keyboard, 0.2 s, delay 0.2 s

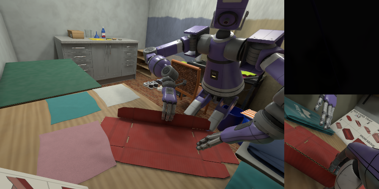R 156 365 492, -3 96 -27, -13 -27 -95, 31, tips 15 22 124, 21 67 125, 4 68 125, -13 69 122. L 292 309 231, 22 94 -26, 61 -35 -72, 30, tips 56 -104 75, 27 -144 97, 4 -153 102, -17 -144 100. Base. Camera 406, 4 46 89, 100 -8 0

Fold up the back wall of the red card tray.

R> x1 thumb -1 -10 3 index 1 7 1 middle 0 4 0
